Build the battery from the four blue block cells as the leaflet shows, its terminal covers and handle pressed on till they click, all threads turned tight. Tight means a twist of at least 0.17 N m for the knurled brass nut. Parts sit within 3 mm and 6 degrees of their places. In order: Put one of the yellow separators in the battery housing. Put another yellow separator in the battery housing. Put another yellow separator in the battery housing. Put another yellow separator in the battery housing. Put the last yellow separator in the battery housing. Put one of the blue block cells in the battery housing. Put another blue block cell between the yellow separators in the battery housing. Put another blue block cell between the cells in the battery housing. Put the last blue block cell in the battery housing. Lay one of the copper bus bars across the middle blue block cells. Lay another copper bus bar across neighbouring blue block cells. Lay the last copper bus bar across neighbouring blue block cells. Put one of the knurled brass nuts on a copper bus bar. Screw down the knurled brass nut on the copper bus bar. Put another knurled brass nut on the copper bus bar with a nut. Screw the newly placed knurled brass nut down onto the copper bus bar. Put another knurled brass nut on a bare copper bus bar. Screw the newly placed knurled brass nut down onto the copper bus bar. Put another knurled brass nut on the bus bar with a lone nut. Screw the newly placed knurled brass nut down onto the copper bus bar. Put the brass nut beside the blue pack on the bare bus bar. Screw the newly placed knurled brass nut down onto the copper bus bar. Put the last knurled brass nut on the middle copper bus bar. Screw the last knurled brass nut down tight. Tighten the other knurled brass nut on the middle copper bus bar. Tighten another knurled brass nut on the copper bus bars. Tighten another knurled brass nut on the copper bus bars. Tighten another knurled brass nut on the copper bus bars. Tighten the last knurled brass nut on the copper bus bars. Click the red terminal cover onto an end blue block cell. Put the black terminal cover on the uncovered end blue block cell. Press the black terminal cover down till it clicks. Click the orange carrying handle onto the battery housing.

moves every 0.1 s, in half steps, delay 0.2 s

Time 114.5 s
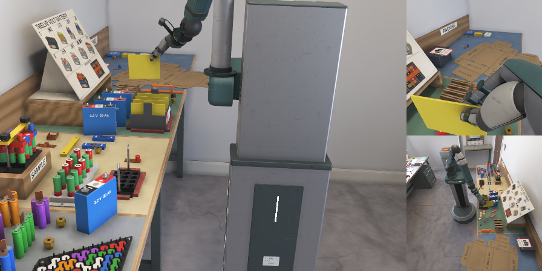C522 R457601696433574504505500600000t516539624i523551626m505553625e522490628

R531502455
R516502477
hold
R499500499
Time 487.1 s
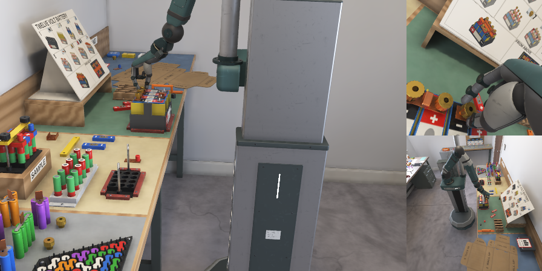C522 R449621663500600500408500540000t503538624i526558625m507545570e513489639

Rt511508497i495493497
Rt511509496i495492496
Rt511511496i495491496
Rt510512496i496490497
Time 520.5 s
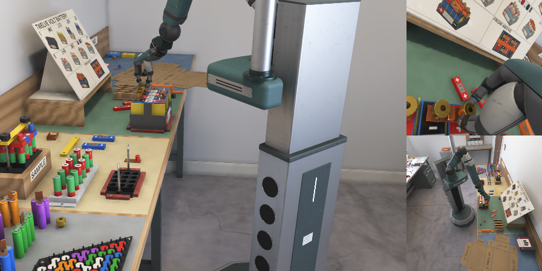C522 R449621674501600500420500560008t516529624i516561626m506545569e507490635

Rt493498500i507502500
Rt487503500i512497500
Rt485506500i513494500
Rt491508500i508493500
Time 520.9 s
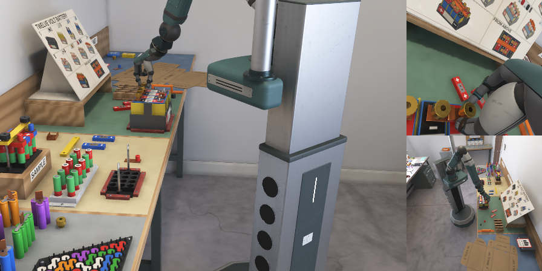C522 R449621674501600500420500560015t515525624i518565626m506545569e508490635

Rt500509500i501491499
Rt507511499i495489497
Rt509511498i493488496
Rt509506499i494492497
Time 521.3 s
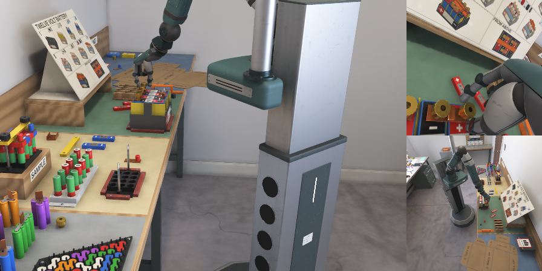C522 R449621674501600500420500560003t502533624i530557626m506545569e508490635

Rt509506499
Rt510506499i495492497
Rt510507498i495492497
Rt511508497i494492496
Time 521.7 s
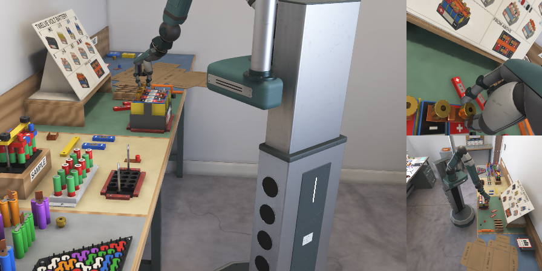C522 R449621674501600500420500560001t505534624i526556626m506545569e508490635

Rt511509497
Rt511510497i496490496
Ri497489496
Rt508512496
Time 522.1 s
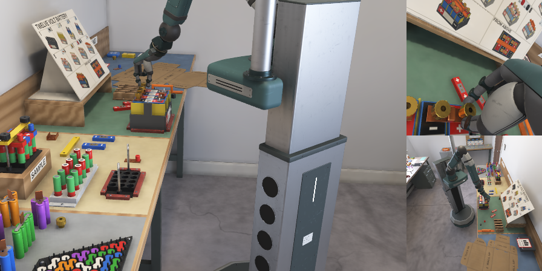C522 R449621674500600500420500560007t510531624i520559626m506545569e508490635

Rt504498500i498502500
Rt502495500i498505500
Rt500495500i499505500
Rt495497500i504503500
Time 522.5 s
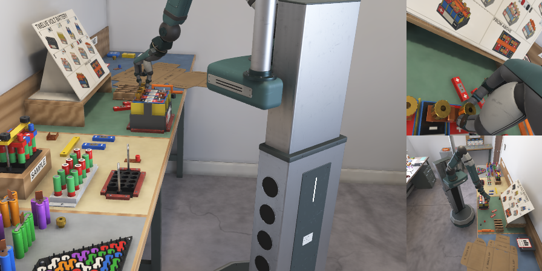C522 R449621674501600500420500560009t517529624i516561626m506545569e508490635

Rt488501500i510499500
Rt485505500i514495500
Rt489507500i511493500
Rt497509499i504492499
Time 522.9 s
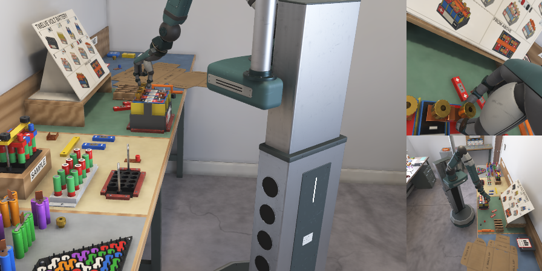C522 R449621674501600500420500560015t512525625i520565626m506545569e508490635

Rt504511499i496490498
Rt508512498i493488496
Rt509507499i494491497
Rt509506499
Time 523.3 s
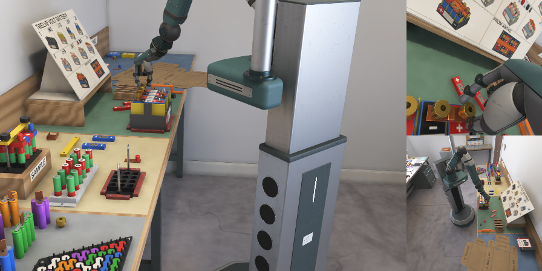C522 R449621674501600500420500560001t503534624i529556625m506545569e508490635

Rt509506499i495492497
Rt510507498i495492496
Rt511508497i495492496
Rt511509497i494491496
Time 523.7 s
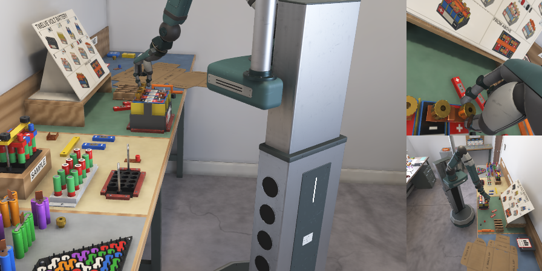C522 R449621674500600500420500560002t506534624i526557626m506545569e508490635

Rt511510497
Rt511511497i496489497
hold
Rt504499500i497501500
